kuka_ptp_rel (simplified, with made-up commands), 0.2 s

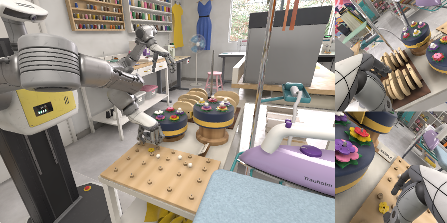R joints 101 22 -93 104 -120 79 -69, 513 93 49, -1 0 -100, 100 -2 -1, 26, tips 15 20 123, 17 76 123, 7 47 80, -11 43 71. L joints -10 78 50 114 -94 96 -168, 402 502 270, 0 0 -100, -100 0 0, 104, tips 9 10 133, 25 -112 135, 6 -113 135, -11 -113 131. Torso joints 581. Base. Camera 831 -468 452, -36 85 -38, 93 37 -5

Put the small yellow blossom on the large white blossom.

R: PTP_REL {A1 -0.16, A2 -0.12, A3 -0.12, A4 -0.04, A5 -0.20, A6 -0.04, A7 0.13}
R: GRIP(23.4)
R: SET_thumb({thumb_x 0.2, thumb_y 1.2, thumb_z -0.1})
